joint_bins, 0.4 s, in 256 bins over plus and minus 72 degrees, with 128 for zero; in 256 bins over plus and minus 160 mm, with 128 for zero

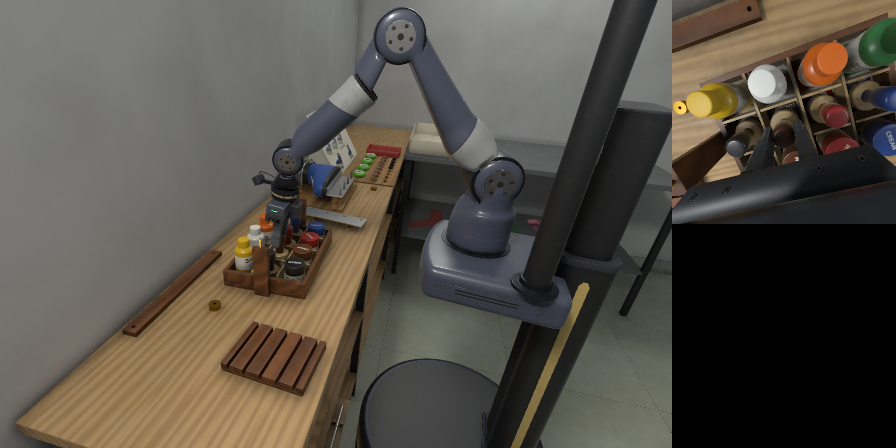R joints -17 47 88 -2 38 13, 533 142 90, 13 1 -99, 12 -99 0, 28. Torso joints 544. Base. Camera 121 884 564, 29 -84 -45, -93 -35 5

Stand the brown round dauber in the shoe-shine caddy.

128 130 128 128 126 128 0 128 128 128 128
